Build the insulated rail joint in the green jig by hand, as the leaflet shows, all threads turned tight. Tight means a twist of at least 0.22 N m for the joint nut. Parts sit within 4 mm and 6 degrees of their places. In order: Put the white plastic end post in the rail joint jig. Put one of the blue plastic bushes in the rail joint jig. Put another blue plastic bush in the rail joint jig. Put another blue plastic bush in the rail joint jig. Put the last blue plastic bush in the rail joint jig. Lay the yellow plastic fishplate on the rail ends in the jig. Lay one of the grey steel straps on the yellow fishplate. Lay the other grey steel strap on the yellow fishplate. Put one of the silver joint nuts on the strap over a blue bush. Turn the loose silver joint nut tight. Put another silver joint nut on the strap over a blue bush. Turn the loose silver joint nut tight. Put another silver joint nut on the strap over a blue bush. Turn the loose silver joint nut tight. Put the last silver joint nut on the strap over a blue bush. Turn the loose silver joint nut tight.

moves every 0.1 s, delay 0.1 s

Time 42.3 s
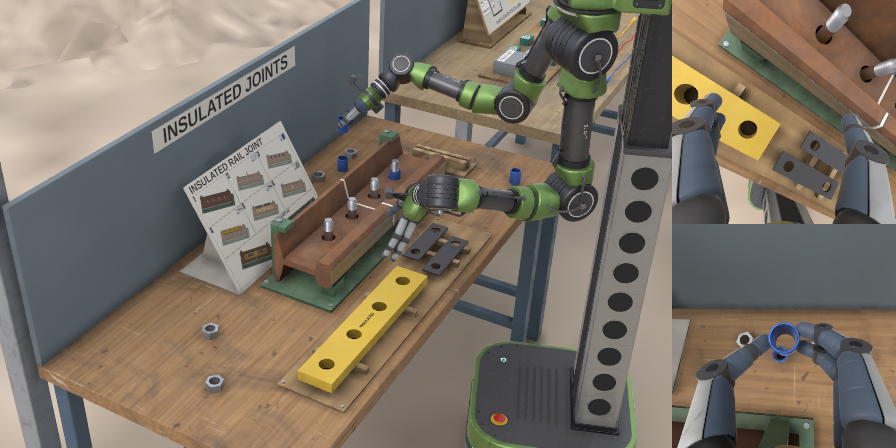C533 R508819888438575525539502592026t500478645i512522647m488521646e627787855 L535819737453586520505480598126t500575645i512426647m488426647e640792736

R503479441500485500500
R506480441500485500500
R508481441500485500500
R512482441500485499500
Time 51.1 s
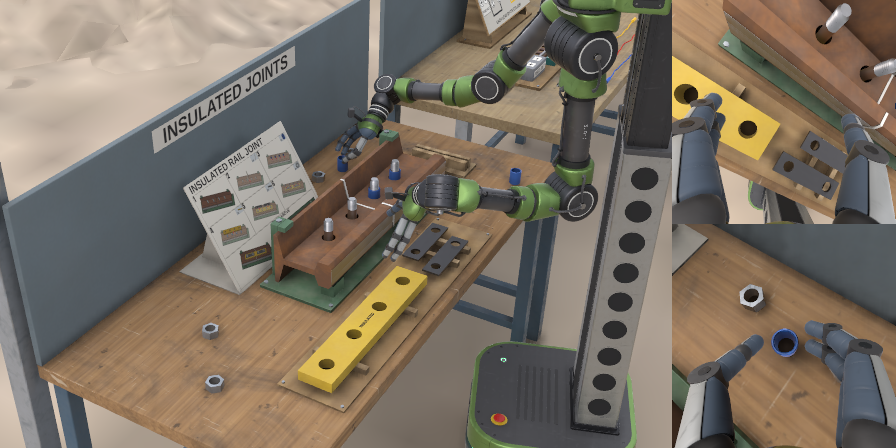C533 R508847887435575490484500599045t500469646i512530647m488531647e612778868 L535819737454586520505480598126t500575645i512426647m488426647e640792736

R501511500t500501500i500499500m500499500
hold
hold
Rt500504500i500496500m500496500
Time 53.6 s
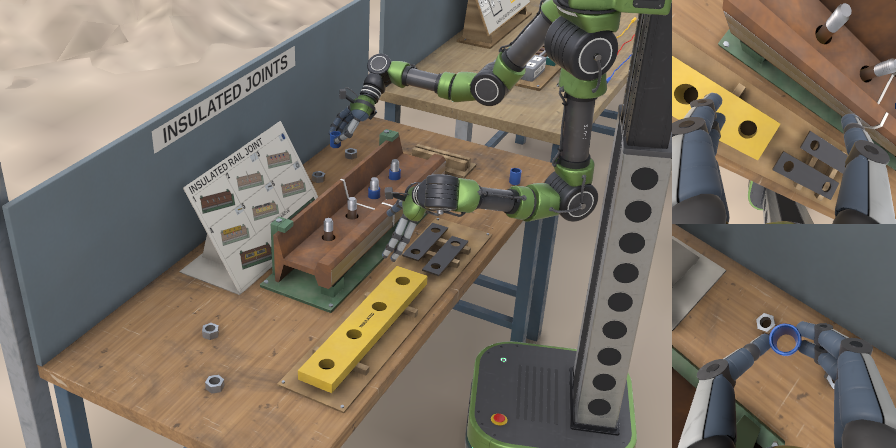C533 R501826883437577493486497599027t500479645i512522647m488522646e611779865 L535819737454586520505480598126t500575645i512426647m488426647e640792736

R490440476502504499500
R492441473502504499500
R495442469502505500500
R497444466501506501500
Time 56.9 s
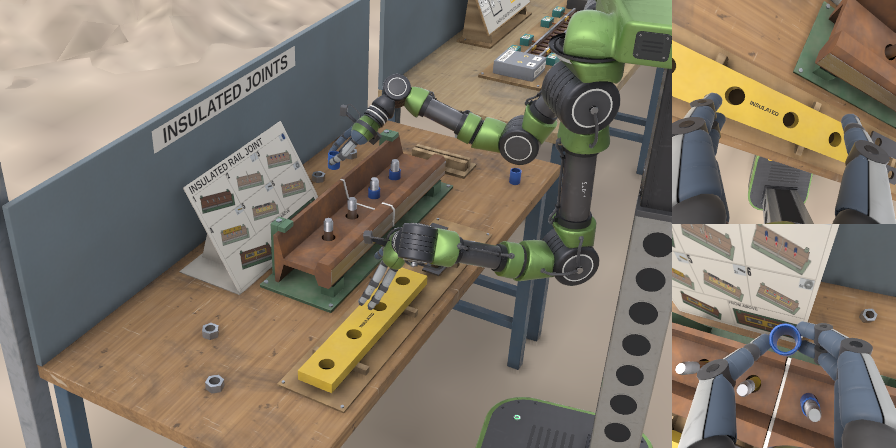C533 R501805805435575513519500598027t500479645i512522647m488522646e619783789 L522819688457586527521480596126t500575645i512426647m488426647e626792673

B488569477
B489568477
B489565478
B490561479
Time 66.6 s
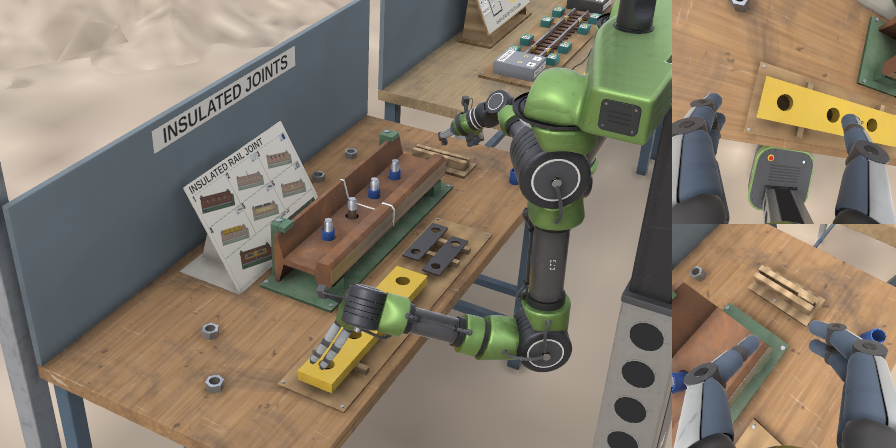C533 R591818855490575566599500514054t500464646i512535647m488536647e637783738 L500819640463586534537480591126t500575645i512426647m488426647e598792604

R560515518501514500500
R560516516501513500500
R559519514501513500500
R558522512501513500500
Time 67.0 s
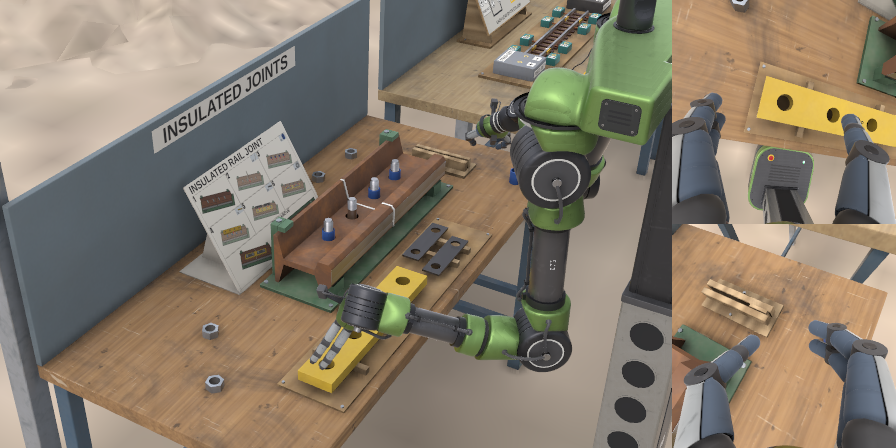C533 R612824862501574567600501497054t500464646i512535647m488536647e642783739 L500819640463586534537480591126t500575645i512426647m488426647e598792604

R551527508501511500500
R541530505501509499500
R526529502
R513524500
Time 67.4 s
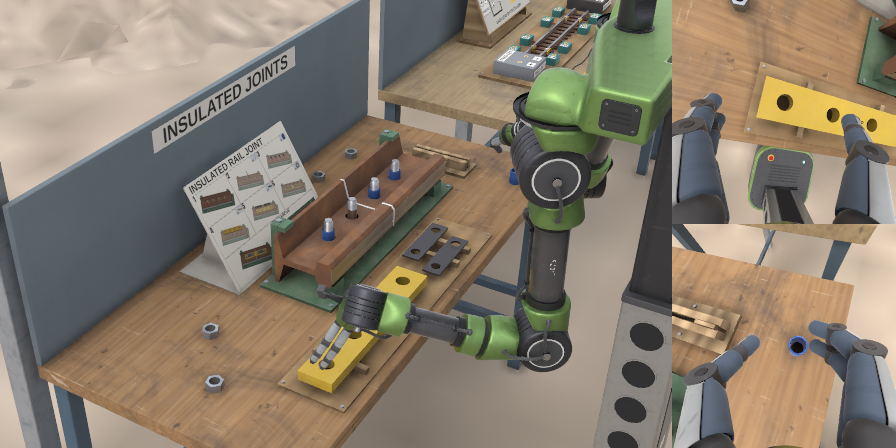C533 R631833866510574567599501484054t500464646i512535647m488536647e646783740 L500819640463586534537480591126t500575645i512426647m488426647e598792604

R504515499500501500500
hold
hold
hold
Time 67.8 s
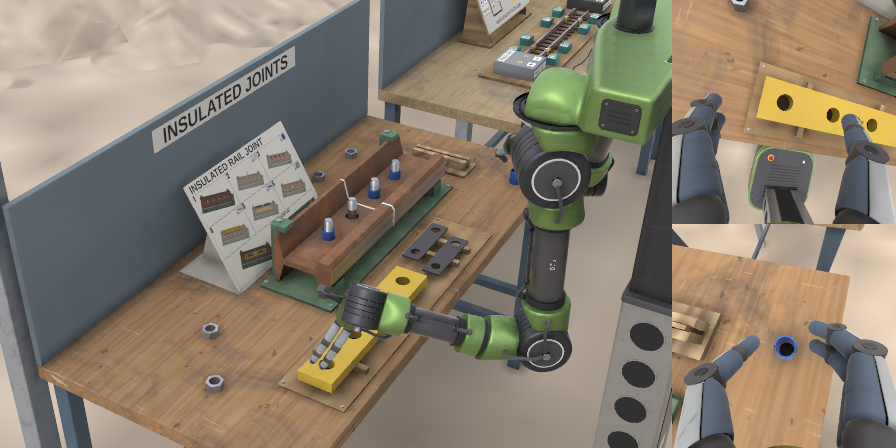C533 R635840867512574566598501481054t500464646i512535647m488536647e647782741 L500819640463586534537480591126t500575645i512426647m488426647e598792604

hold
hold
R499499498
hold
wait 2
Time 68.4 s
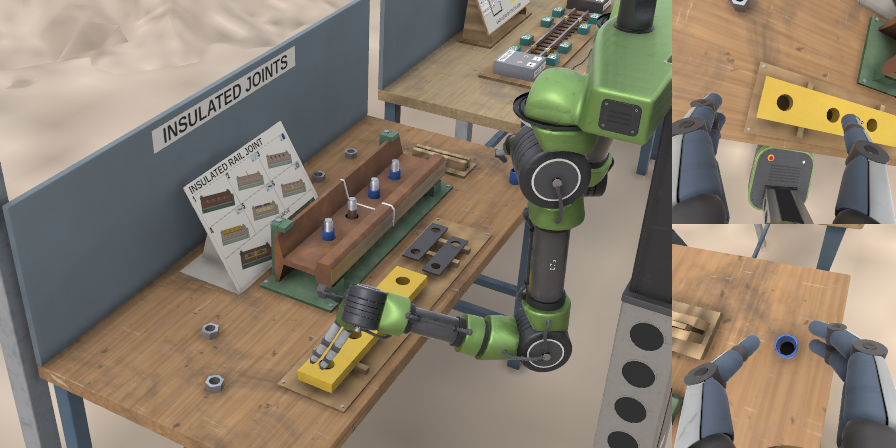C533 R634840866512574566598501481054t500464646i512535647m488536647e647782741 L500819640463586534537480591126t500575645i512426647m488426647e598792604

R500505498
R501512497500500499500t500504500i500495500m500496500
R501518497t500505500m500495500
R501521498t500505500i500495500m500495500
R500520499i500498500m500499500
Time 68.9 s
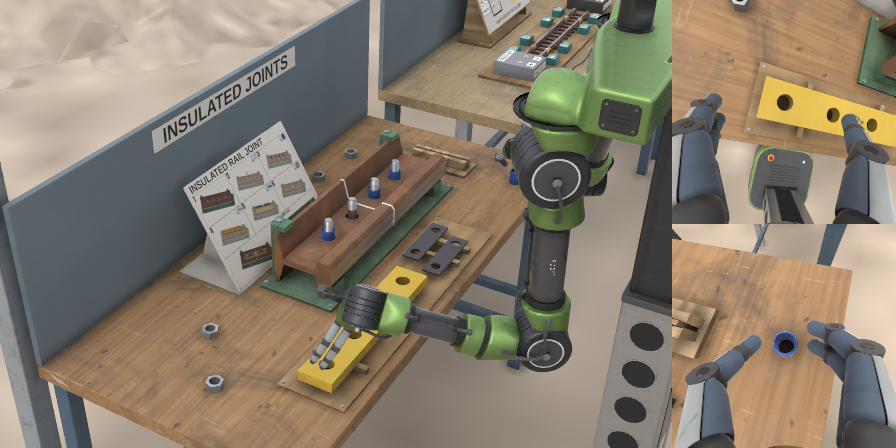C533 R634844866513574566598500481049t500467646i512532647m488533647e647782742 L500819640463586534537480591126t500575645i512426647m488426647e598792604

R500516499t500506499i500495499m500496500
R500509499t500501500i500499500m500498500
hold
Ri500501500
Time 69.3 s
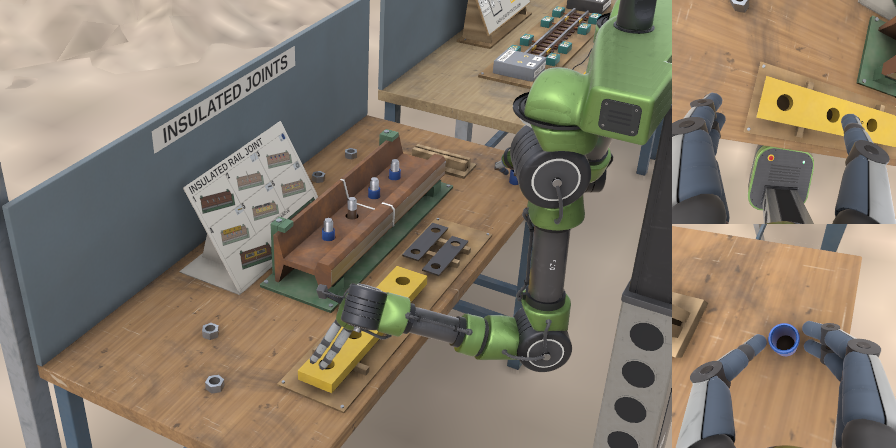C533 R634851866513574566598500481040t500472645i512528647m488529647e647781744 L500819640463586534537480591126t500575645i512426647m488426647e598792604

Rt500505500i500495500m500496500
Rm500495500
Rt500505500i500495500m500495500
Rt500505500i500495500m500495500
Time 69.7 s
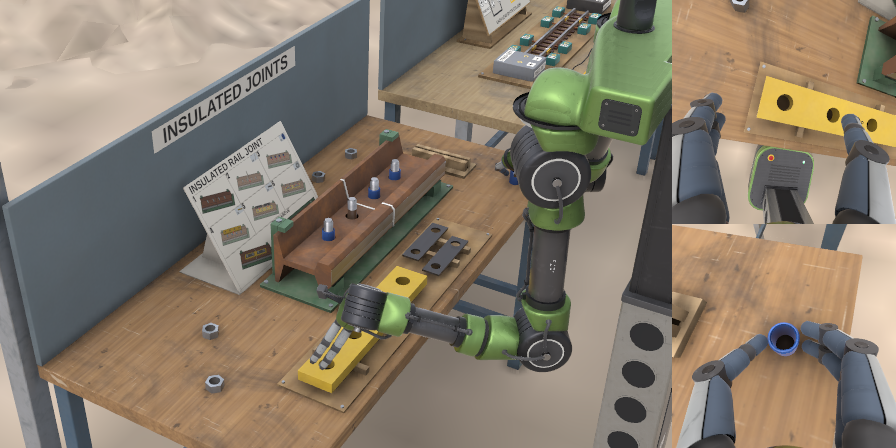C533 R634851866513574566598500481035t500474646i512526647m488526647e647781744 L500819640463586534537480591126t500575645i512426647m488426647e598792604

Rt500505500i500495500m500495500
Rt500503500i500498500m500495500
Rt500501500m500499500
Rt500505498i500496498m500498499
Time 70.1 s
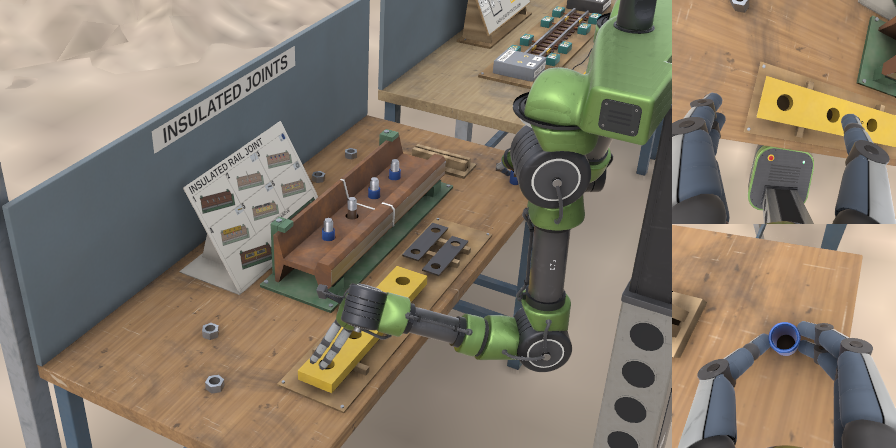C533 R634851866513574566598500481028t500477646i512523647m488522647e647781744 L500819640463586534537480591126t500575645i512426647m488426647e598792604

Rt500508497i500493498m500496498
Rt500510497i500492498m500493498
Rt500509497i500492498
hold
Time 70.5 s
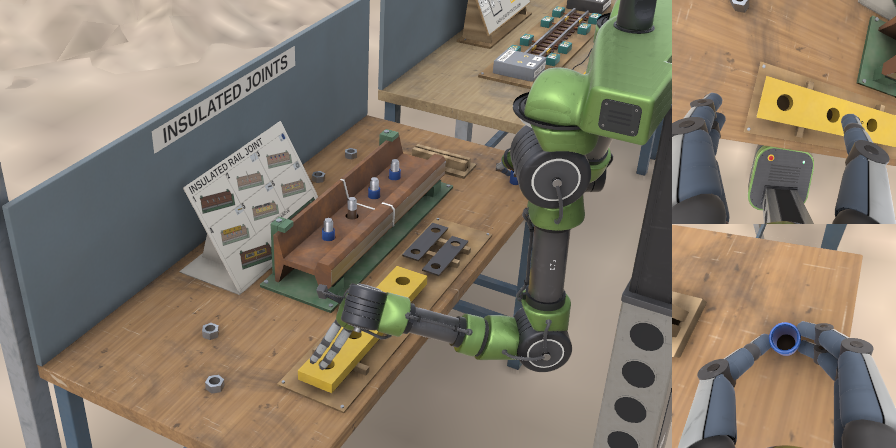C533 R634851866513574566598500481026t500479645i512522647m488522646e647781744 L500819640463586534537480591126t500575645i512426647m488426647e598792604

hold
R500487499
R498475499
R491461497500498500500
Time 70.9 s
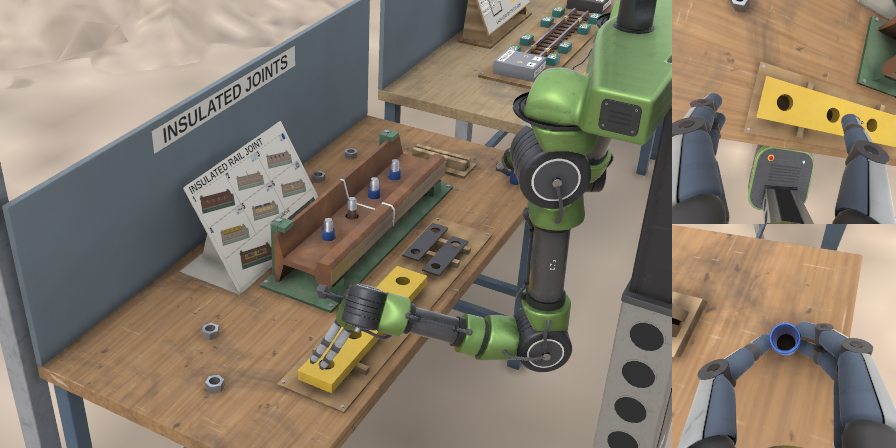C533 R634850866513574566598500481026t500479645i512522647m488522647e647781744 L500819640463586534537480591126t500575645i512426647m488426647e598792604

R483453494500497500500
R471451490500494500500
R461454487500492499500
R453460483499490499500
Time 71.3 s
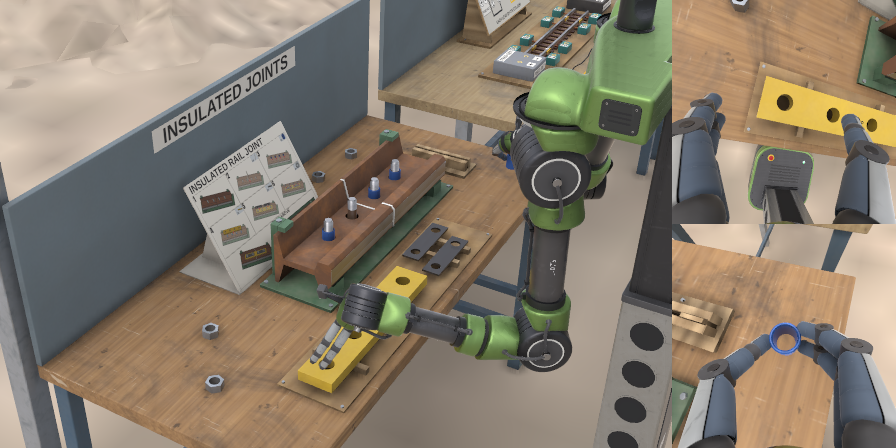C533 R629835864511574567599500485026t500479645i512522647m488522647e645783739 L500819640463586534537481591126t500575645i512426647m488426647e598792604

R449465482499489499500
R446471480499488500500
R445475478499488500500
R444479476499487500500
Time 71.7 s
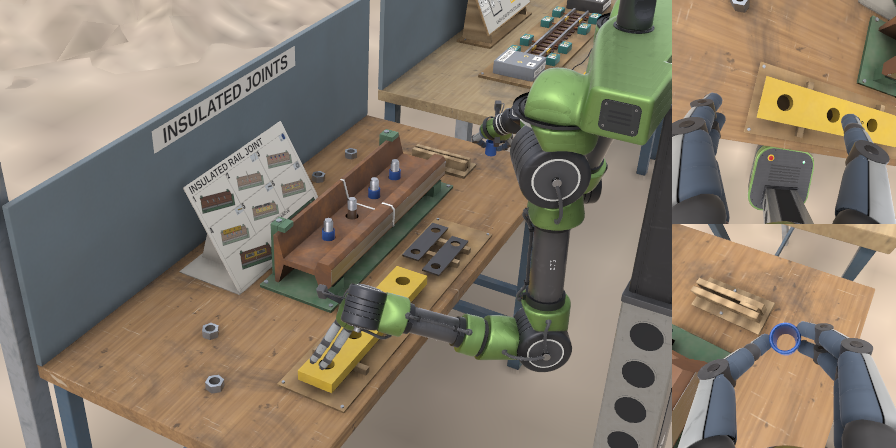C533 R610822859503574567600498498026t500479645i512522647m488522647e641784736 L500819640463586534537481591126t500575645i512426647m488426647e598792604

R444480474499486499500
R444483473499486499500
R445484472499486500500
R445486470499485500500
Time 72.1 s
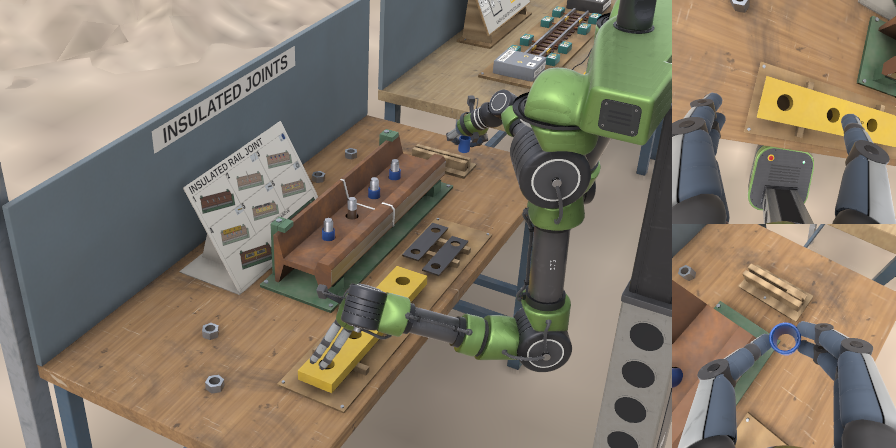C533 R590815850493575565599497514026t500479645i512522647m488522647e637785734 L500819640463586534537480591126t500575645i512426647m488426647e598792604

R446488468500484500500
R447489466500484500500
R448490465500484500500
R448490463499484500500
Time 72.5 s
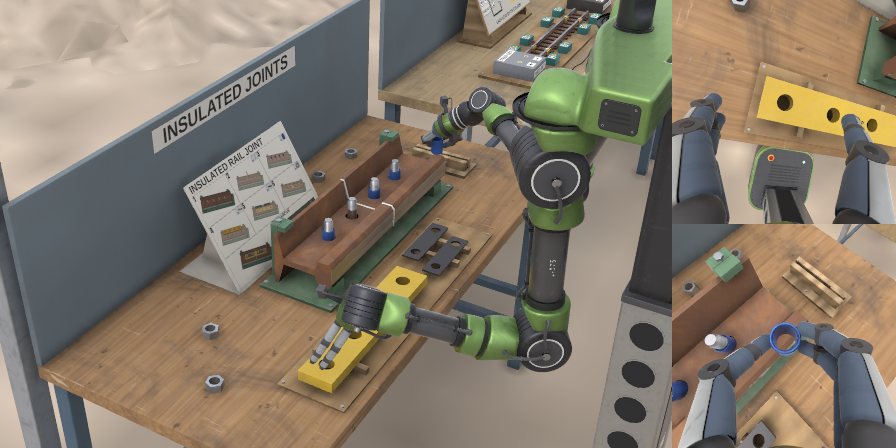C533 R570811839481576563594497533026t500479645i512522647m488522647e632785732 L500819640463586534537480591126t500575645i512426647m488426647e598792604

R449491462499484500500
R451493460499484500500
R452494459500484501500
R453495457500484501500
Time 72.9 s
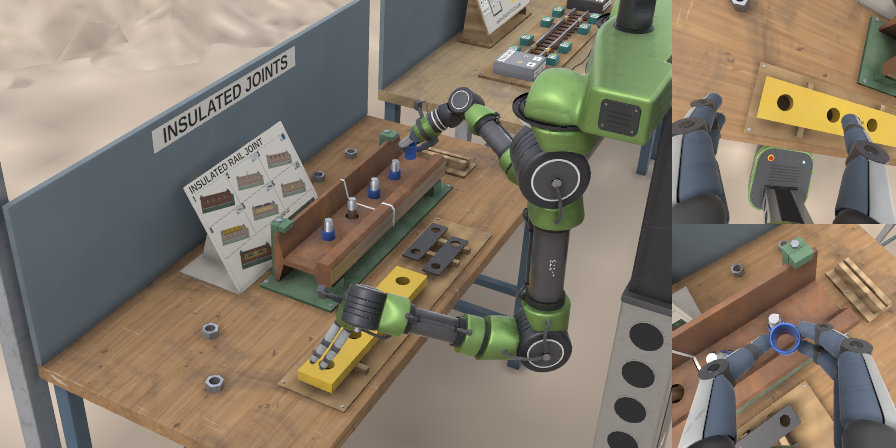C533 R550808825469576557586497551026t500479645i512522647m488522647e627784731 L500819640463586534537480591126t500575645i512426647m488426647e598792604

R454496456500483501500
R456497454500483501500
R457498453500483501500
R459499451500483501500
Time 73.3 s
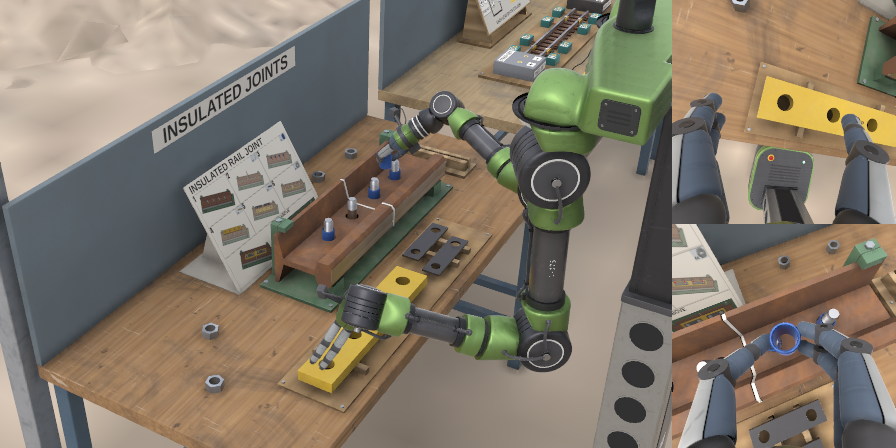C533 R533807809458576550574497567026t500479645i512522647m488522647e623784729 L500819640463586534537480591126t500575645i512426647m488426647e599792604

R461500451499483501500
R465503453499484502500
R470507459499487502500
R481513471500491501500
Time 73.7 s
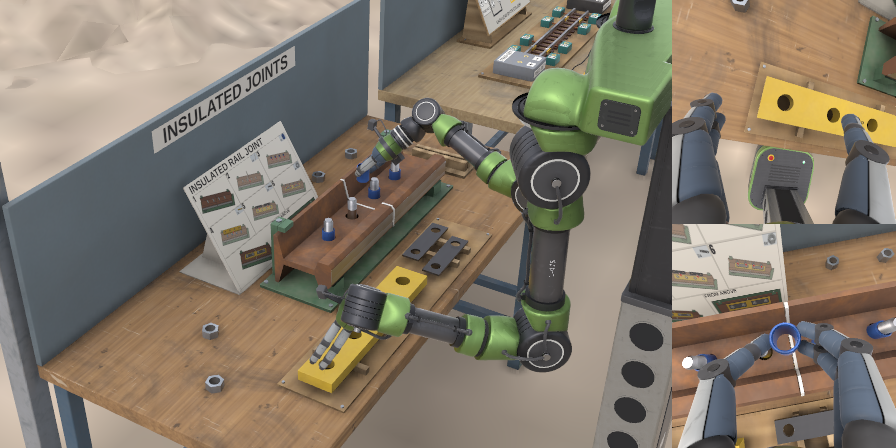C533 R518807792448576540559498581026t500479645i512522647m488522647e619784726 L500819640463586534537480591126t500575645i512426647m488426647e599792604

R490516484500495501500
R497512494
hold
hold
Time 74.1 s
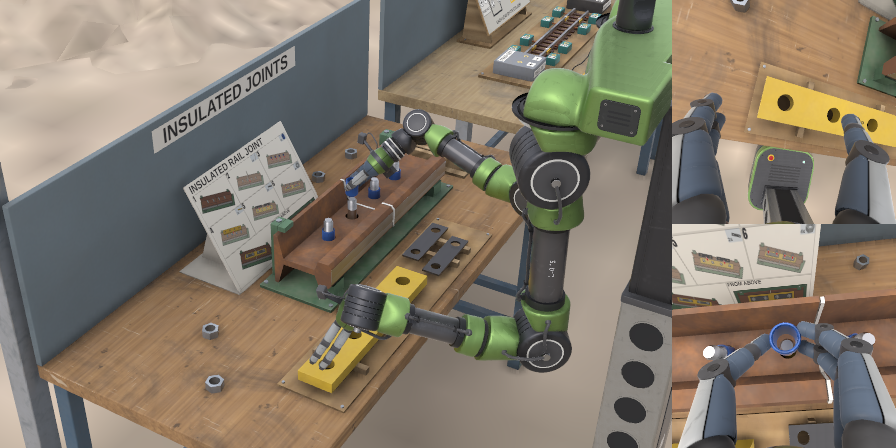C533 R512812784444575535552499586026t500479645i512522647m488522647e618784724 L500819640463586534537480591126t500575645i512426647m488426647e599792604

hold
hold
hold
R502499500
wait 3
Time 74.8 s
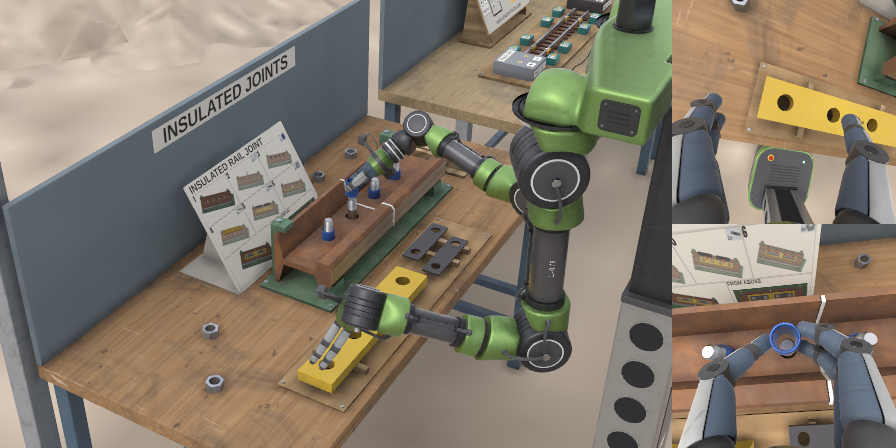C533 R513813784444575535552499586026t500479645i512522647m488522647e618784724 L500819640463586534537480591126t500575645i512426647m488426647e599792604

R501502500499500499500
R501506500499500498500
R501509500
R501512499
R501515499
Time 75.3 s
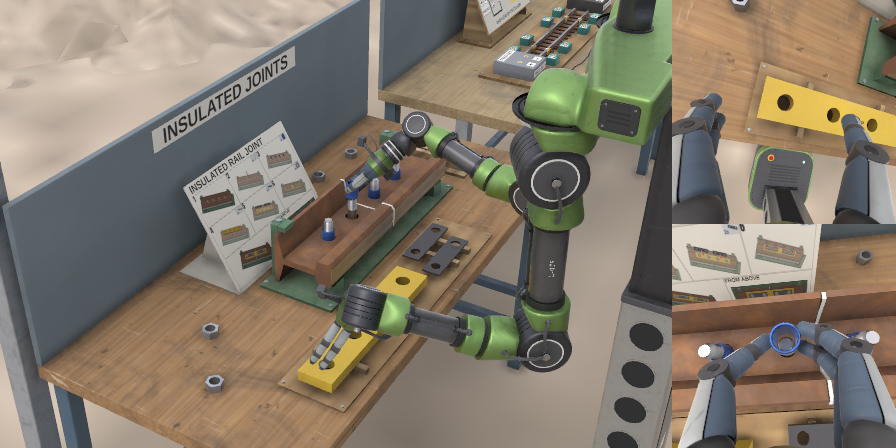C533 R513815784445576534552499586026t500479645i512522647m488522647e618784724 L500819640463586534537480591126t500575645i512426647m488426647e599792604

R501520499
R501525500
R501527500
R501524500
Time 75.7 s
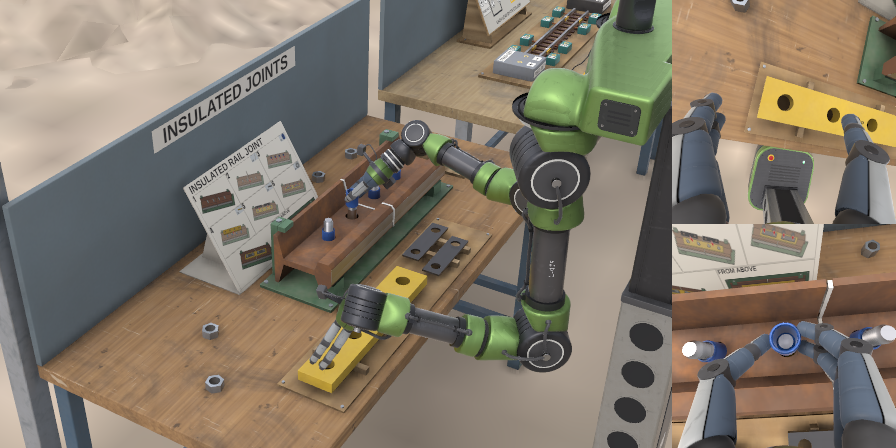C533 R513822784445576534552499586026t500479645i512522647m488522647e618784724 L500819640463586534537480591126t500575645i512426647m488426647e599792604

R501519499
R501515499
R501513499t500506498i500494498m500494498
R501509500t500502500i500498500m500498500
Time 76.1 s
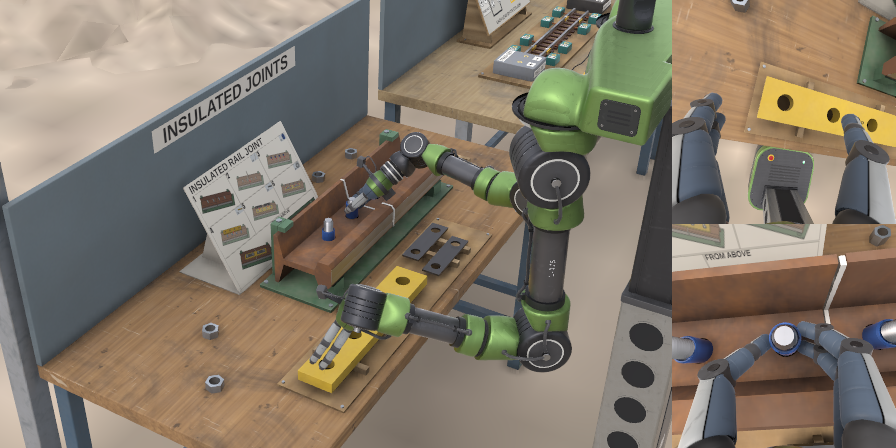C533 R513830784445576534552499586026t500479645i512522647m488522647e618784724 L500819640463586534537480591126t500575645i512426647m488426647e599792604

Rt500499500i500501500m500501500
Rt500498500i500502500m500503500
Rt500497500i500504500m500504500
Rt500496500i500505500m500505501
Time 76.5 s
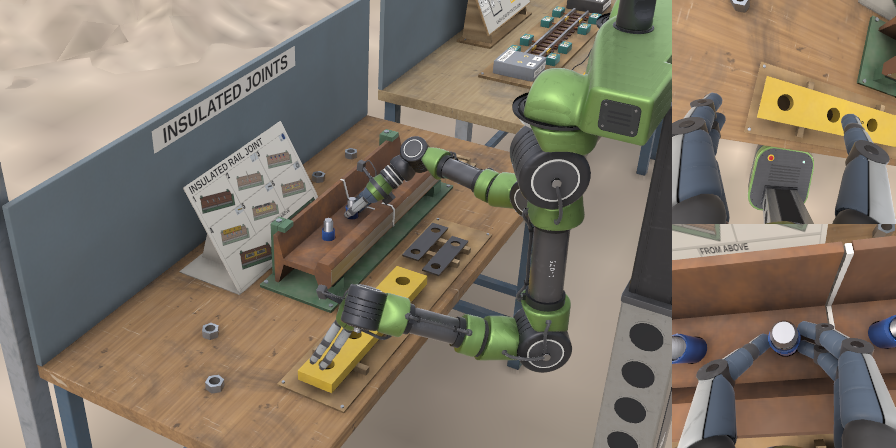C533 R513832784445576534552499586029t500477646i512523647m488522646e618784724 L500819640463586534537480591126t500575645i512426647m488426647e599792604

Rt500494500i500505500m500508501
Rm500510501
Rm500510501
hold
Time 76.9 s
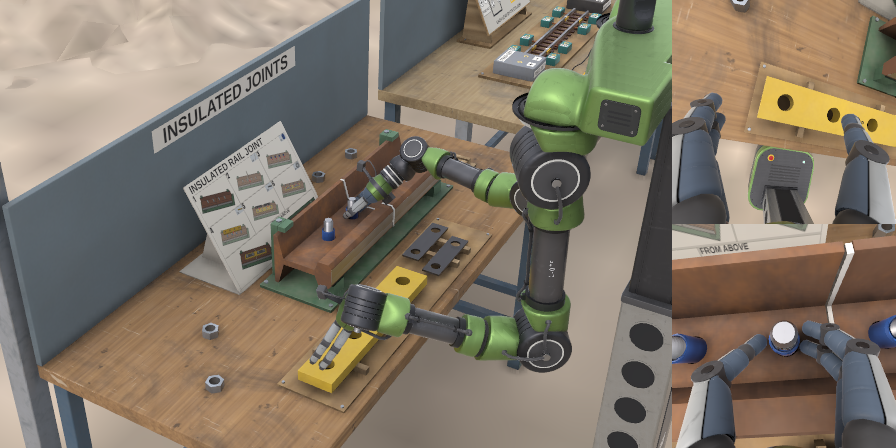C533 R513832784445576534552499586039t500471646i512529647m488526646e618784724 L500819640463586534537480591126t500575645i512426647m488426647e598792604

Rm500506501
hold
hold
R501488500 L500502504500503498500
R501475499t500495500i500504500m500508500 L499505509499507496500
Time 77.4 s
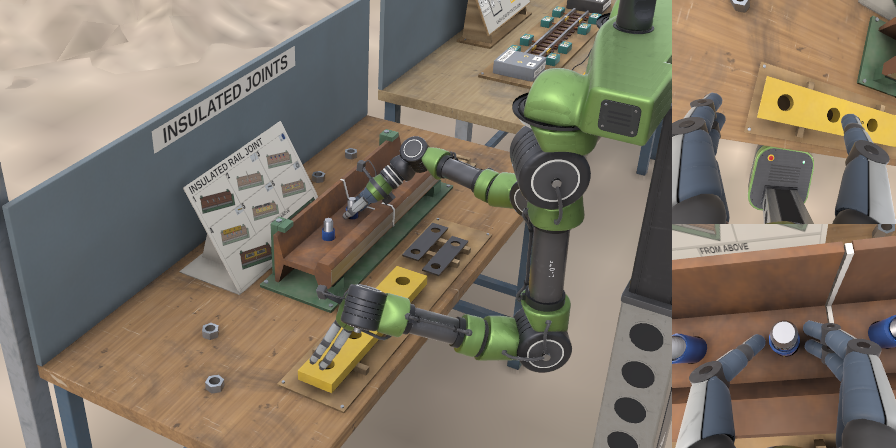C533 R513832784445576534552499586043t500470646i512529647m488532647e618784724 L500819640463586534538480591126t500575645i512426647m488426647e598792604

R501458498t500487500i500512500m500512500 L497509515499512494500
R503450493499499499500t500480500i500520500m500517500 L497513517499515492500
R510455477496499498500t500475500i500525500m500521500 L496521518499516492500
R517469460492498497500t500473499i500527499m500524499 L497527516499515492500
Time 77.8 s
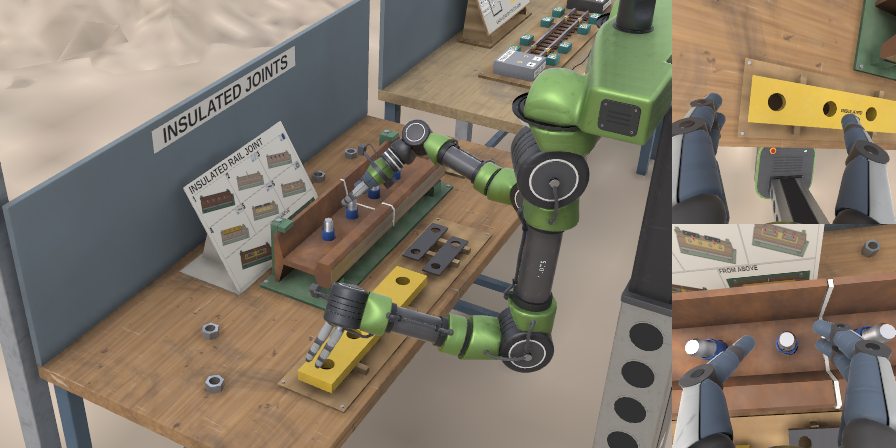C533 R513817783445577533551499586074t500455646i512544647m488547647e618784724 L499824645475589538549478584126t500575645i512426647m488426647e591792604

R524488447490497496500t500475500i500525499m500521500 L499528511499510495500
R526501443489496496500t500483499i500518499m500516499 L500524505
R529511442489496496500 L502515501
R529515443489496496500
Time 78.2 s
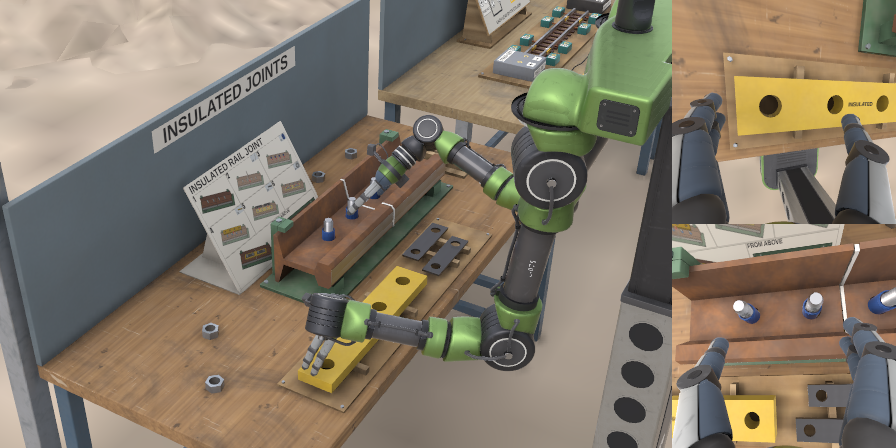C533 R521814765448583522548507587126t500426646i512573647m488572647e624788717 L498833649485591539557476579126t500575645i512426647m488426647e583792605

R530518444489496495500t500499500 L501501499500500500500
R531519446489496495500
R532521447489496494500
R533523449490496494500
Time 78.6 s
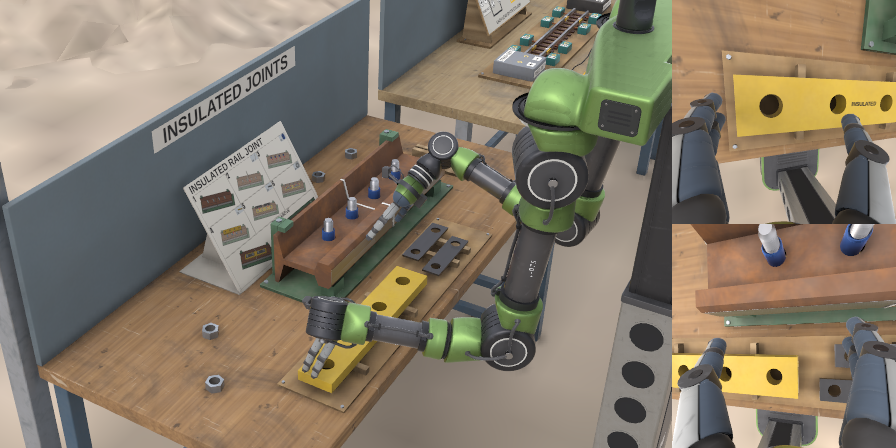C533 R532820744452588508545516588126t500425645i512575646m488574646e635791708 L498834649485591539557476579126t500575645i512426647m488426647e583792605

R531525454491496495500 L501499500
R527526461492497496500
R519526474494498498500
R510523487
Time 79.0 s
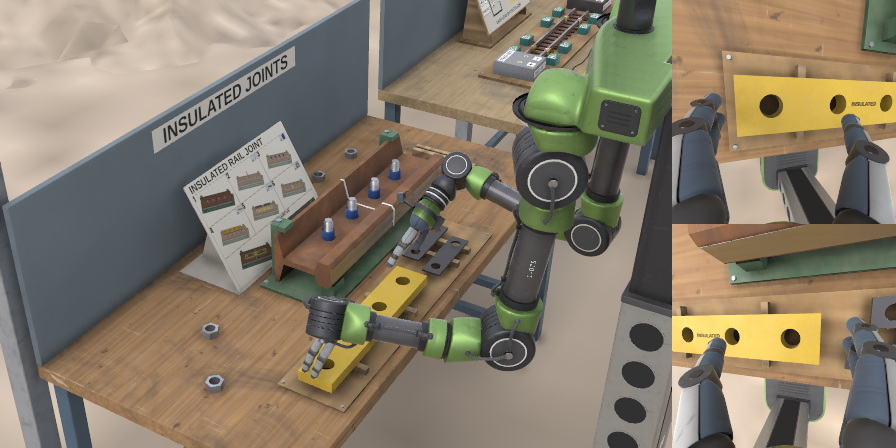C533 R543829728458591497543523588126t500425645i512575646m488574646e646792700 L498834649485591539557476579126t500575645i512426647m488426647e582792605

R504515496
hold
R501501500
hold
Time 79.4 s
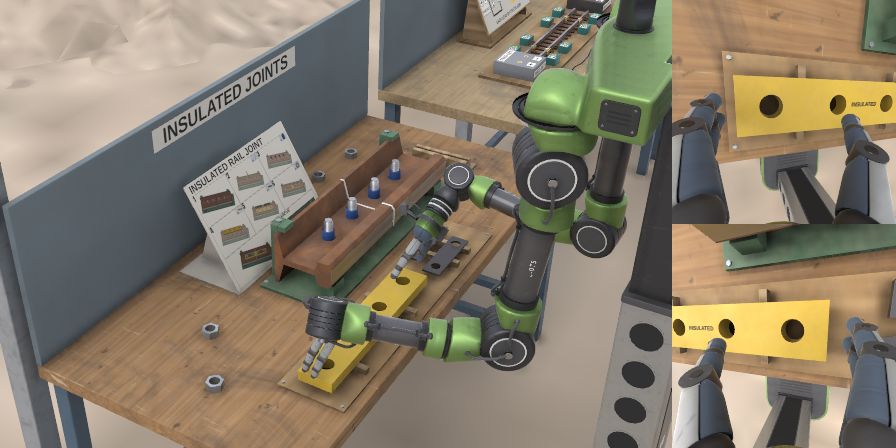C533 R544834726458591495542524587126t500425645i512575646m488574646e648792698 L498834649485591539557476579126t500575645i512426647m488426647e582792605

hold
R501507498500500499500 L501507499
R500515496 L501516498
R499522495 L501523498501501501500
R499523496 L502524500
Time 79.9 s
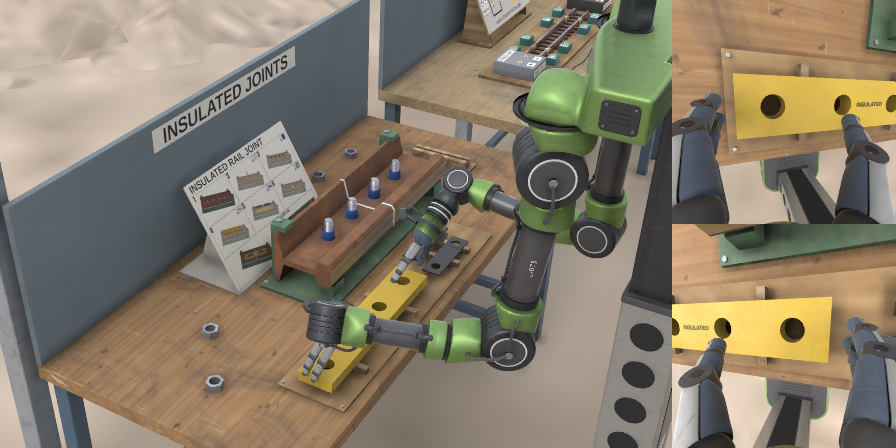C533 R544838725459591495542524587126t500425645i512575646m488574646e648792698 L498838649485591539557476579126t500575645i512426647m488426647e582792605

R499519496 L503520502
R499513496 L504513504500500500500
R498507494 L505506506
R497502493 L505502507
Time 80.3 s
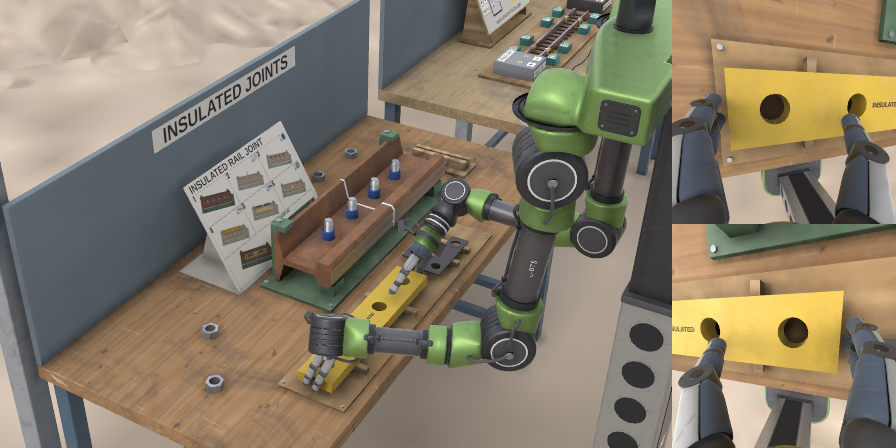C533 R543845724459591495542524587126t500425645i512575646m488574646e648792698 L499845649485590540558475578126t500575645i512426647m488426647e583792605

R496500492 L505500508
R496500492 L505500508
R496500491 L506500508
R496499491i500495502m500496502 L507499508i500504502m500504502
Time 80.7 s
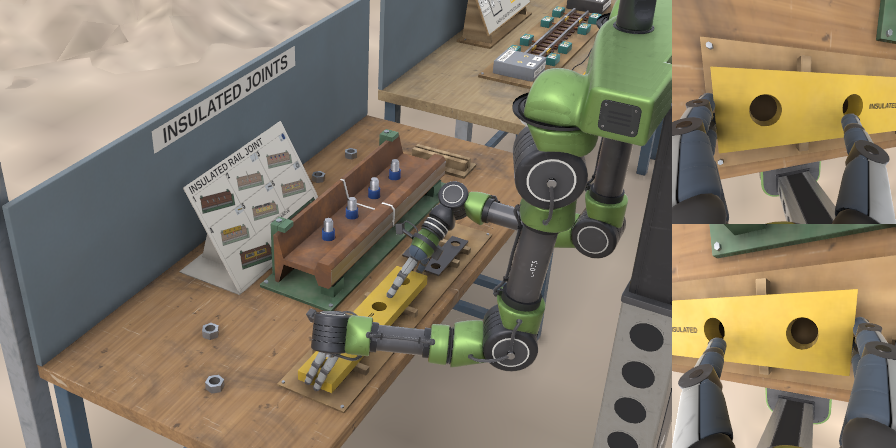C533 R542845721459591495543523587126t500425645i512579645m488579644e648792698 L500845652485591539557476578126t500575645i512421645m488421645e584792605

R497499493i500492503m500493503 L506499507i500508503m500508503
Ri500489505m500489505 Li500511505m500511505
Ri500486506m500486507 Li500514506m500515506
Ri500483507m500483508 Li500517507m500517507
R499498496i500481507m500481508 L504498503i500519508m500519508
R499497496i500480508m500479509 L504497503i500520508m500521508
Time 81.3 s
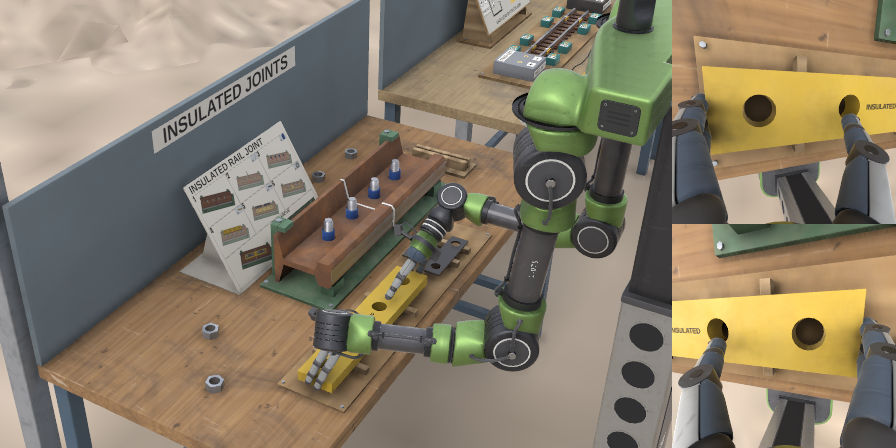C533 R541845720459591496543523587126t500425645i512583642m488584642e648792698 L501845653484591539557476578126t500575645i512417642m488417642e585792605

R499494496i500478508m500477509 L504494503i500522508m500522509
R499491496i500477509m500476509 L504491504i500523508m500524509
R499487495i500476509m500474509 L504487504i500525509m500525509
R498483495i500474509m500473509 L505484504i500526509m500527509
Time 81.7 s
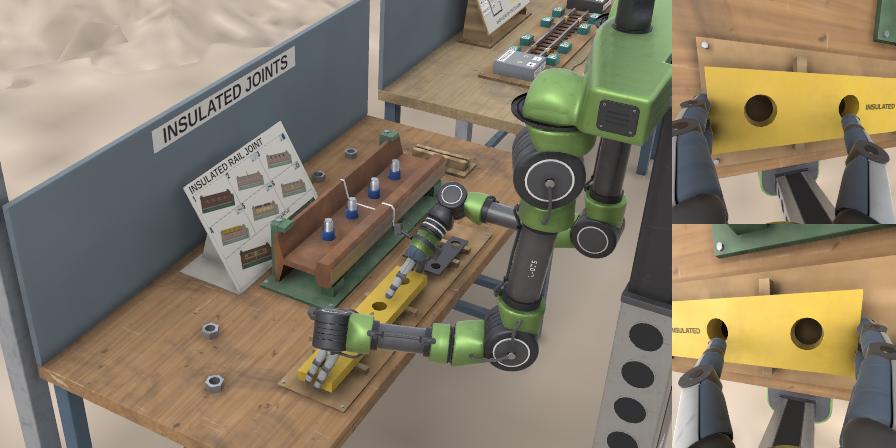C533 R541844720460591495543524587126t500425645i512581643m488582643e648792698 L501844653485591539557475579126t500575645i512418643m488418643e585792605

R498482495500499501500i500473509m500472509 L505483504i500527509m500528509
R498482495i500472509m500471509 L506484505i500528509m500529510
R498484494i500471509m500470509 L505486506i500530509m500531510
R498487494i500470508m500469509 L505488506i500531509m500532510
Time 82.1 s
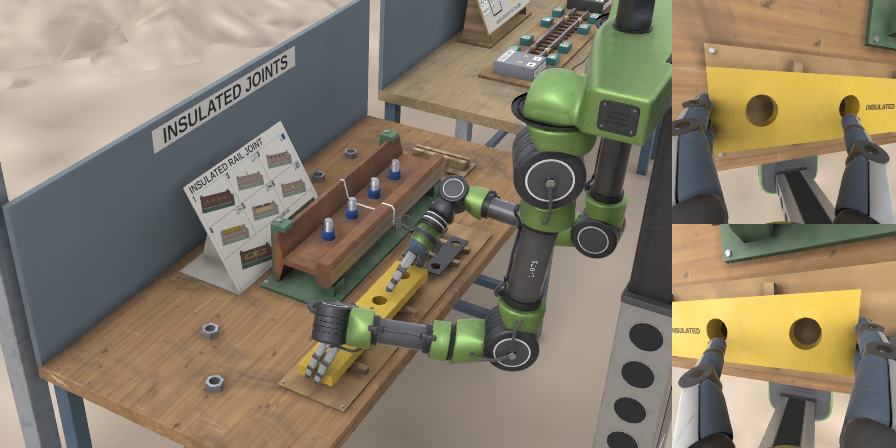C533 R541840721459591495543524587126t500425645i512580644m488580644e648792698 L501839652485591539557476579126t500575645i512420644m488419644e585792605

Ri500469508m500468509 Li500532509m500533509
R497493494i500468508m500467509 Li500532509m500534509
Ri500468508m500466509 Li500533509m500535509
Ri500467508m500465509 Li500534509m500535509
Ri500466509m500464509 Li500535508m500536509
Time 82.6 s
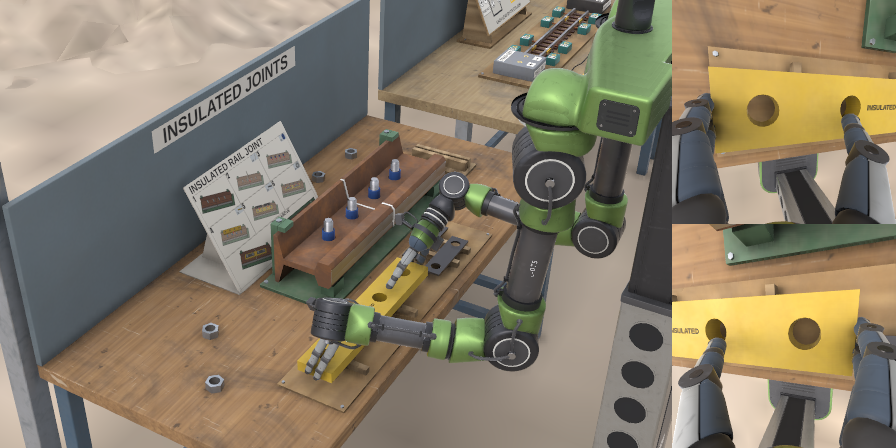C533 R542838721460591495543524587126t500425645i512578645m488579644e648792698 L500838652484591539556476579126t500575645i512421645m488421644e585792605

R497494493i500465509m500464509 L507495506i500536508m500537509
R497489492m500463508 L507490507i500536508m500538509
R497482492i500464508m500462508 L507483507i500537508m500538509
R497472492i500463508 L507474507i500537508m500539508
R497464493i500463508m500461508 L507467508i500538508m500540508
